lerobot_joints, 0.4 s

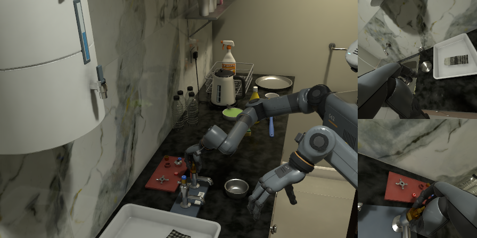R joints 49 52 -53 102 34 -104 109, 620 -257 966, 2 0 -100, 50 -87 1, 11, tips 16 27 123, 25 63 124, 6 45 63, -14 43 56. L joints 33 75 0 126 72 -97 43, 523 306 1208, 0 0 -100, -100 0 0, 96, tips 17 13 122, 29 -106 123, 6 -107 125, -18 -107 121. Torso joints 683. Base. Camera 891 1051 1895, -15 -88 -46, -98 19 -5
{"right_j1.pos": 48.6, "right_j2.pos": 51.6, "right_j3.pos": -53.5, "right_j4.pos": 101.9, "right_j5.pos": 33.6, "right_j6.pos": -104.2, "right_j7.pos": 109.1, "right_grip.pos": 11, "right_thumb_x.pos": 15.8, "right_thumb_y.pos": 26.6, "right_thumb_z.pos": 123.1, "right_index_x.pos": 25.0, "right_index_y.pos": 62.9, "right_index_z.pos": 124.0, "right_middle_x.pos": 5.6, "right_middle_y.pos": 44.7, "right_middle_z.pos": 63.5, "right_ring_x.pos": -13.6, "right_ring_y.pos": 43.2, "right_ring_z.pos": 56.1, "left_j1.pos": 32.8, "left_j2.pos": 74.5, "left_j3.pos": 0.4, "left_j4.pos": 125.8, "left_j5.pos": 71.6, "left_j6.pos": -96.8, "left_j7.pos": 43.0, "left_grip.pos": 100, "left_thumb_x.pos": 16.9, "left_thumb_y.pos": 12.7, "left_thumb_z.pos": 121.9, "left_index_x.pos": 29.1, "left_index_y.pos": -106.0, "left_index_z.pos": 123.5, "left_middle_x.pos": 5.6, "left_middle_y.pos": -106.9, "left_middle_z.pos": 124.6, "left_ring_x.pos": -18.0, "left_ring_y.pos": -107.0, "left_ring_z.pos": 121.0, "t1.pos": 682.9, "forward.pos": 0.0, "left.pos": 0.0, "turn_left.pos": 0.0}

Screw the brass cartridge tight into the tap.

{"right_j1.pos": 49.2, "right_j2.pos": 50.7, "right_j3.pos": -53.2, "right_j4.pos": 100.6, "right_j5.pos": 34.2, "right_j6.pos": -105.8, "right_j7.pos": 109.8, "right_grip.pos": 14, "right_thumb_x.pos": 14.9, "right_thumb_y.pos": 25.4, "right_thumb_z.pos": 123.2, "right_index_x.pos": 25.0, "right_index_y.pos": 65.3, "right_index_z.pos": 124.2, "right_middle_x.pos": 5.6, "right_middle_y.pos": 44.6, "right_middle_z.pos": 64.1, "right_ring_x.pos": -13.4, "right_ring_y.pos": 43.3, "right_ring_z.pos": 56.2, "left_j1.pos": 32.8, "left_j2.pos": 74.5, "left_j3.pos": 0.3, "left_j4.pos": 125.8, "left_j5.pos": 71.6, "left_j6.pos": -96.8, "left_j7.pos": 43.0, "left_grip.pos": 100, "left_thumb_x.pos": 16.9, "left_thumb_y.pos": 12.7, "left_thumb_z.pos": 121.9, "left_index_x.pos": 29.1, "left_index_y.pos": -106.0, "left_index_z.pos": 123.5, "left_middle_x.pos": 5.6, "left_middle_y.pos": -106.9, "left_middle_z.pos": 124.6, "left_ring_x.pos": -18.0, "left_ring_y.pos": -107.0, "left_ring_z.pos": 121.0, "t1.pos": 683.1, "forward.pos": 0.0, "left.pos": 0.0, "turn_left.pos": 0.0}
